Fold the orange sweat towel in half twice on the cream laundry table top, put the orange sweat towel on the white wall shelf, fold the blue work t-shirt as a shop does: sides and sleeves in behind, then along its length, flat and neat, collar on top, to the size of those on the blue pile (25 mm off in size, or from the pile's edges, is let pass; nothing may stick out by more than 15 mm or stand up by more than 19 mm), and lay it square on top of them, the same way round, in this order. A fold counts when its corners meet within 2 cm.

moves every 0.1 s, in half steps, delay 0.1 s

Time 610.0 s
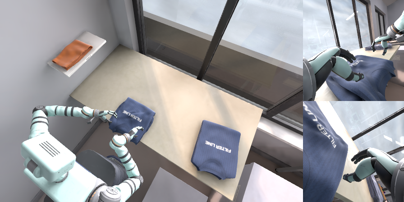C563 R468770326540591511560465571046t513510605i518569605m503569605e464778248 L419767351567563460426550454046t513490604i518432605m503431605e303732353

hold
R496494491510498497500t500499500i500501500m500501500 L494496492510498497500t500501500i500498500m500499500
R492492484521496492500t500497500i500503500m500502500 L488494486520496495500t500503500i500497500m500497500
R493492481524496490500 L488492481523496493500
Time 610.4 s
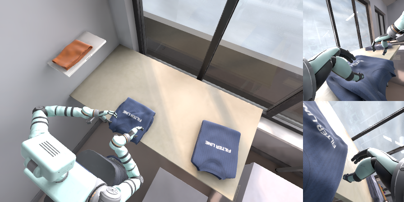C563 R467769325541590514560462571046t513510605i518569605m503569605e465778247 L418767351568563462427551455046t513490604i518431605m503431605e301733351

R493492481522496491500t500497500m500502500 L489492483523494493500i500498500
R491494482522494491500i500502500m500502500 L489494483522492491500t500502500i500498500m500498500
R491494482522494491500t500497500i500502500m500503500e538488472 L488496484522492491500t500502500i500498500m500498500
R491494482521494492500t500497500i500503500m500503500e537486475 L488496484522492491500t500503500i500497500m500497500
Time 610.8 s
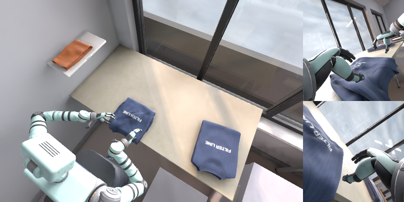C563 R465768322546583531554446564052t513507605i518572605m503572605e472776239 L415766348573565477432563462052t512493604i518428605m503428605e296741344

R491492482521494492500 L489496483520492490500m500498500
R490492480520492490500t500497500i500503500m500503500 L488496481519492488500t500504500i500497500m500497500
R489494479520492490500t500497500i500503500 L486498480521490488500t500502500m500498500
R489498479521492489500t500496500i500504500m500504500 L486500480521490488500t500504500i500496500m500496500
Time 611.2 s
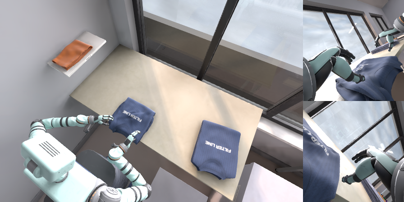C563 R463766319550573546546432557058t512504605i518575605m503575605e479773233 L413766346578562492439573469058t512496604i518425605m503425605e292750333

R489502479521492489500 L486502480521488485500t500502500i500498500m500498500
R488506477521490489500t500496500i500504500m500504500 L485506479521486483500t500505500i500496500m500496500
R488510475521488489500e528480475 L483512475521486483500t500503500i500498500m500498500
R487514473521488489500t500496500i500504500m500504500e525480479 L483516475521486485500t500505500i500495500m500495500
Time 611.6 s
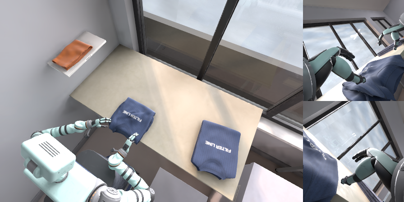C563 R461767315552560561537420548067t512500605i518579605m503579605e485770227 L410767342584553509450583476066t512500604i518422605m503422605e291762314

R488518475520488490500 L485518479521484485500t500502500i500497500m500497500
R489522479517488489500t500496500i500503500m500504500 L487522482519486484500t500504500i500496500m500495500
R492522484515490490500i500502500 L489522483515488486500m500497500
R496522491513492494500t500497500i500502500m500503500 L492522488510488488500t500503500i500497500m500497500
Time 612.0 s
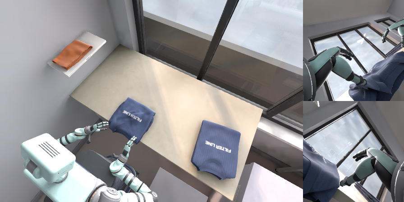C563 R458770310550546574526411538076t512495605i518584605m503583605e489767222 L406771338588540526463592486075t512505604i518416605m503417605e295771290

R497522495509494496500t500498499i500502499m500503500 L496522496508490489500t501502500m500498500
R498522496507494496500t500498499 L498524496506494490500t501502500i500498500m500497500e532514457
R496524497505494497500t501498499i500502499m500503500 L496526497504494491500t500502499i499498499m500497500e531512464
R496524497505496497500 L496528497504494491500
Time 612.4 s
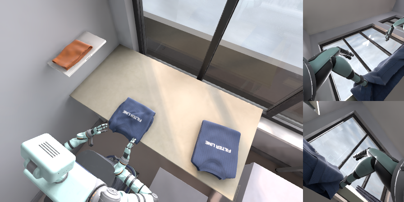C563 R457776309547537580520407532081t512491604i518585606m503587605e489766221 L405776337589530535472595490081t513508604i518413605m503413605e302775277

R498524496505496497500t500499500 L496528497502494490500t500502500i500497499m500498500
R498524496504496496500 L497528499502496490500
R498522496503496496500 L499526498503496492500
R498520496504498498500i500504499e496502506 L499524498502496495500
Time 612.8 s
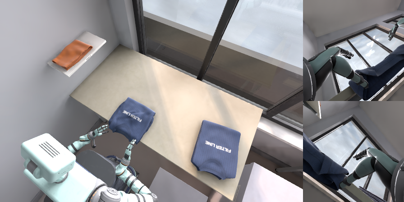C563 R457782308545533583516406529081t513490603i518585606m503589605e488767220 L404783337589522539480597491081t513510603i518412605m503411605e308777273

R499518498505498497500e495504507 L499520498502498495500
R497516499505498497500i500504499 L500518500504498494500
R497516499504498498500 L501518502504498494500e510506511
R501514502504498498500 L502516504e506506517
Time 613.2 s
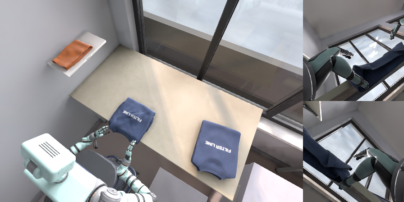C563 R457786308545529585514404525081t512490603i518588605m503589605e487768221 L405788337589517542485599493081t513511603i518411604m503410605e313778272

R501512502505500497500 L503514505501500497500e506506517
R501508502504500498500 L503512505502498495500e507506519
R501506502502500499500 L503512505e505506520
R501502502502500499500 L502506504502500499500e504504512
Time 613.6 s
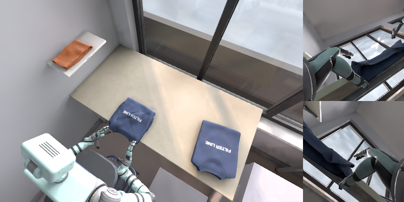C563 R457789309544525586512403522081t512490603i518589604m503589605e486769221 L405792338589513543489599494081t513511603i518411604m503410605e314779276

hold
hold
hold
R497498499
hold
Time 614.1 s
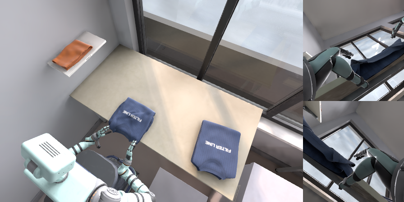C563 R457790309544525586512403522081t512490603i518589604m503589605e485770222 L406793339589512543489599495081t513511603i518411604m503410605e315780277

hold
L497498499
hold
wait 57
R502498504503504496500t500501500i500499500m500499500 L505498506499502498500t500499500i500501500m500501500
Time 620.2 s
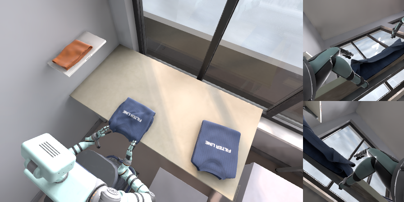C563 R457790309544525586512403522081t512490603i518589604m503589605e485770222 L405793339589512543489599495081t513511603i518411604m503410605e314780277

R505498511504506496500 L510498515501506497500
R506500513504506498500 L513498518
R506500513504504498500 L513500518501502497500
R507498514t500499500 L512498516
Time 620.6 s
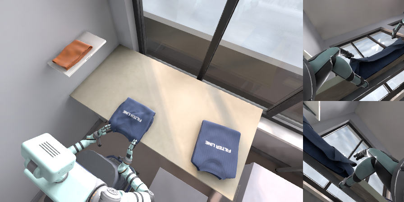C563 R458790312548522585511402519081t512491603i518588604m503588605e483771223 L408793342591511541490599496081t513510603i518415606m503411605e316781281

R508496516500502500500 L514498515500502500500
R508498516500504500500 L514498515
R508498516500504500500 L514496515500502500500
R504496513500504500500 L511496513
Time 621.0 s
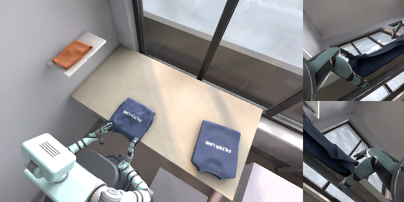C563 R461790316550521584511402518081t512490603i518588604m503588605e482772226 L412793346591510539491600496081t513510603i518415606m503411605e320782286

R503494510500504500500 L509496509500502500500
R503492505500504500500 L504492504499502503500
R500490500498504501500 L502488499499502503500
R499484498498504501500 L501484497500504504500
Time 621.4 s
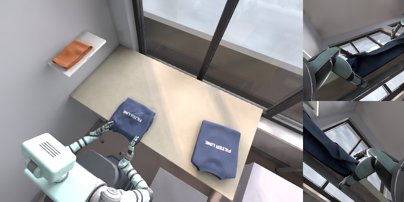C563 R462790318553521582511402518081t512490603i518588604m503588605e482773227 L413792348592511538490599495081t513510603i518415606m503411605e320782288

R500480500498504501500 L502478499498506505500
R500476500496504502500e507494505 L502476499496506506500
R500474500496504502500e509492504 L502476499497504508500
R500484500 L499482498
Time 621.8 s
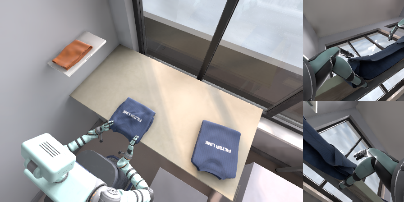C563 R462785318555524580513403520081t512490603i518588604m503588605e483772227 L414788347593516534485599494081t513510603i518415606m503411605e317782289

R499494498
hold
hold
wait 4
R500492500497504504500 L501488497498504505500
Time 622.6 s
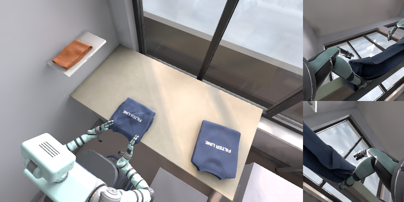C563 R462784318555524580513403520081t512490603i518588604m503588605e483771228 L414787347593517534484599494081t513510603i518415606m503411605e316781290

R501486502496506504500 L502480495496506511500
R499482503494506505500 L499480494496506511500
R501482502494504505500 L499480494496508511500
R501484502494504505500 L501478493496508511500
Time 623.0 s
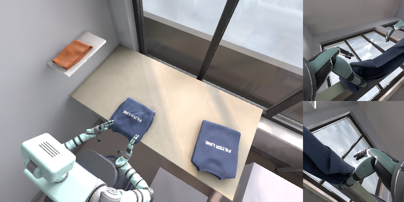C563 R462783318557529577517404523081t512490603i518588604m503588605e483772228 L414784347592524530478597492081t513510603i518415605m503411605e312780292

R501484502492504506500 L501478493496506511500
R503484501492506506500 L501480493496506511500
R503484501492506506500 L502480495499506512500
R501484502492506506500 L500480496499506512500
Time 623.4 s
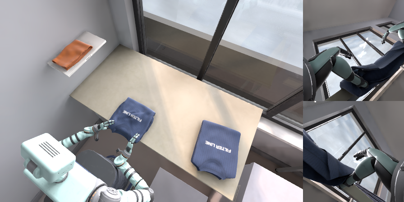C563 R463780319558536573523407528081t512490603i518588604m503588605e483772227 L414781345591532524469595491081t513510603i518415605m503411605e306777297

R501484502492506506500 L501480493496506511500
R503484501490506507500 L502480495496506511500
R503484501490506507500 L502482495498506510500
L500490496499504507500
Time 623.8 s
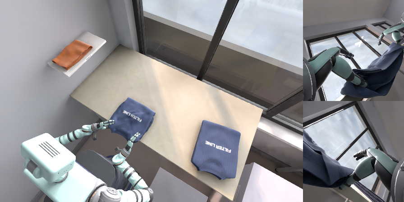C563 R463777319559544567529410533081t512490603i518588604m503588605e482772228 L415777344589541520460591491081t513510603i518414605m503411605e301773304

L499494498
R501496497501500502500
hold
R499498498
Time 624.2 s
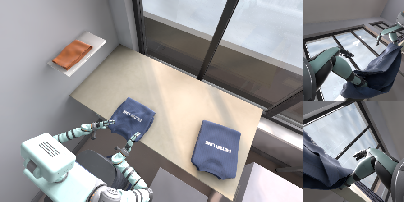C563 R463776319559547565532412535081t512490603i518588604m503588605e481773228 L415776344588544518457590491081t513510603i518414605m503411605e300772307

hold
hold
hold
Ri500496501 L495498494501498497500
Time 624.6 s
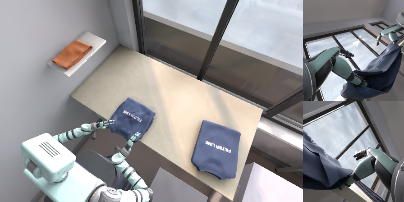C563 R463776319559547565532412535081t512490603i518588604m503588605e481773228 L415776344588544518457590491081t513510603i518414605m503411605e300772307

R499498498497502499500t500505501i500493502m500498500 L490500489504496494500
R498500496496502500500t500502501i500496501 L488500486503494492500
Rt500506501i500496500m500495500e504498504 L487500487501494493500
R499500498496500502500m500495500 L487502487503496492500
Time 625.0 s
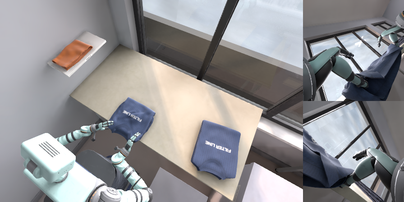C563 R463777319560548564532412536079t512493604i518583606m503586605e481773228 L413777342589540522461592491081t513510603i518414605m503411605e300773301

R499500498495502503500t500506500i500496500m500495500 L487504488503496492500
Rt500504500m500495500 L487504487503494492500
R499498498496502502500i500497500m500499500 L486504485503494492500
R499500498495502503500t500502500i500499500m500498500 L486506485502494490500
